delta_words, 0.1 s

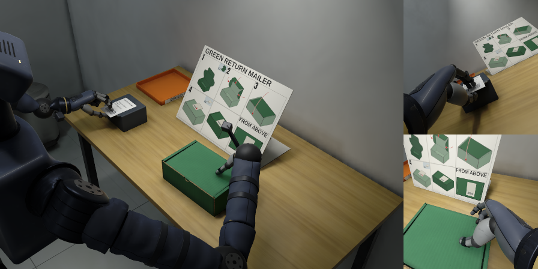R 88 879 966, -51 80 31, 69 17 70, 45, tips 17 6 125, 15 88 126, 7 43 75, -10 40 66, -22 39 60. L -346 884 1274, 66 72 22, -57 67 -48, 16, tips 15 -32 125, 24 -62 126, 7 -64 126, -10 -40 66, -21 -39 60. Base. Camera 963, 0 61 79, 100 -1 0

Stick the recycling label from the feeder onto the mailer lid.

R down 5 near 1 tipaway 0 close 1t495500500i500500500m500500500r500500500l500500500 L down 2 tipaway 0 close 8t500494500i500505500m500500499l500500500 B500500500
